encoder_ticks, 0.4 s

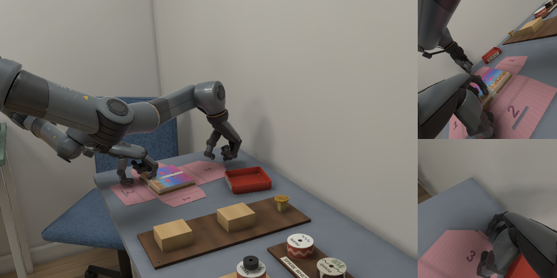R joints 52 27 -38 56 42 -78 32, 695 -216 17, -38 2 -93, 92 -10 -38, 24, tips 17 19 108, 26 74 109, 6 44 75, -13 40 66. L joints 40 18 -80 102 -5 -69 74, 456 -152 6, 17 -9 -98, -89 42 -19, 24, tips 17 -18 108, 26 -74 109, 6 -44 75, -13 -40 67. Torso joints 648. Base. Camera -36 -1189 511, 55 77 -33, 80 -60 -6
2638,2353,1619,2686,2521,1162,2410,24,17,19,108,26,74,109,6,44,75,-13,40,66,2499,2257,1136,3206,1995,1267,2891,24,17,-18,108,26,-74,109,6,-44,75,-13,-40,67,648,0,0,2048

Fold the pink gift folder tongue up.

2515,2401,1594,2844,2383,1314,2517,23,17,19,108,26,73,109,6,44,75,-13,40,66,2500,2255,1133,3198,2005,1267,2887,24,17,-18,108,26,-74,112,6,-44,76,-13,-40,67,647,0,0,2048
